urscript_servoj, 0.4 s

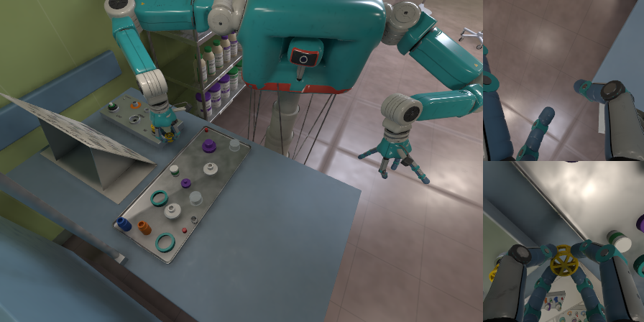R joints -4 90 -13 124 80 -75 59, 289 -460 957, 1 1 -100, 91 -41 1, 25, tips 0 -19 123, 20 0 123, 0 20 124, -18 0 123. L joints 57 56 -62 123 -125 103 24, 419 272 993, 27 28 -92, 66 -75 -4, 36, tips 0 25 124, 96 0 108, 0 -24 123, -96 0 108. Torso joints 537. Base. Camera 842 -197 1578, -59 0 -81, -4 100 3
servoj([-0.0699, 1.5658, -0.2250, 2.1695, 1.3972, -1.3154, 1.0219]) # right
rq_move(204) # right
set_thumb([0.000, -0.019, 0.123]) # right
set_index([0.020, 0.000, 0.123]) # right
set_middle([0.000, 0.020, 0.124]) # right
set_ring([-0.018, 0.000, 0.123]) # right
servoj([0.9962, 0.9717, -1.0809, 2.1466, -2.1750, 1.8043, 0.4216]) # left
rq_move(183) # left
set_thumb([0.000, 0.025, 0.124]) # left
set_index([0.096, 0.000, 0.108]) # left
set_middle([0.000, -0.024, 0.123]) # left
set_ring([-0.096, 0.000, 0.108]) # left
set_torso([0.537])
set_base([0.000, 0.000, 0.0000])

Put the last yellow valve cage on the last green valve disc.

servoj([-0.4369, 1.7802, -0.0208, 2.2100, 1.4874, -1.0671, 1.0464]) # right
rq_move(233) # right
set_thumb([0.000, -0.008, 0.119]) # right
set_index([0.007, 0.000, 0.117]) # right
set_middle([0.000, 0.004, 0.117]) # right
set_ring([-0.006, 0.000, 0.118]) # right
servoj([0.9975, 0.9727, -1.0853, 2.1485, -2.1757, 1.8016, 0.4251]) # left
rq_move(182) # left
set_index([0.096, 0.000, 0.109]) # left
set_middle([0.000, -0.025, 0.123]) # left
set_base([0.000, 0.000, 0.0006])
